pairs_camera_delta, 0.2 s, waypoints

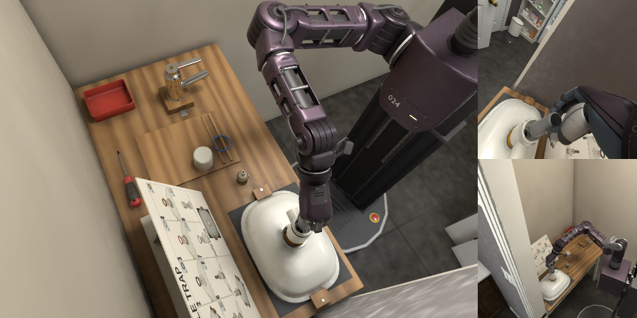R 160 123 771, -7 45 89, 19 88 -43, 21, tips 13 20 104, 21 53 106, 6 54 106, -8 36 47, -18 35 42. Camera 1021, 6 -44 -90

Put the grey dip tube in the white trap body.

position x=-1 y=+6 z=+11 grip=-15 thumb thumb_x=+1 thumb_y=+19 thumb_z=-5 index index_x=-2 index_y=-8 index_z=-2 middle middle_x=-1 middle_y=-9 middle_z=-4 ring ring_x=+0 ring_y=-1 ring_z=+0 little little_x=+1 little_y=-1 little_z=+1
